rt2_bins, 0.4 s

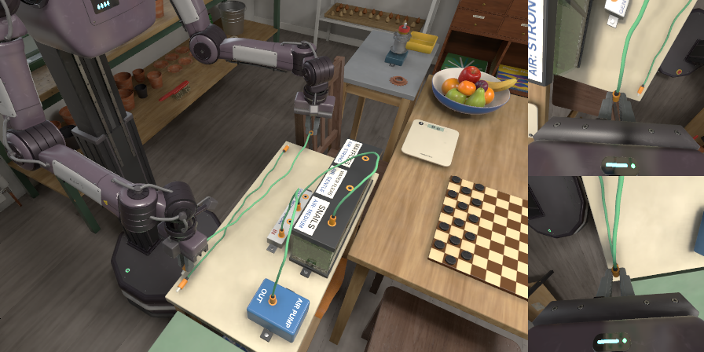R 425 -263 71, -1 -13 -99, 99 -11 0, 12. L 513 270 135, -1 4 -100, -97 -26 0, 12. Base. Camera 807 -545 835, -34 60 -73, 87 49 -1

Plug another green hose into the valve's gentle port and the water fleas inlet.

0 113 169 137 155 125 90 254 171 137 165 91 118 171 255 128 128 128
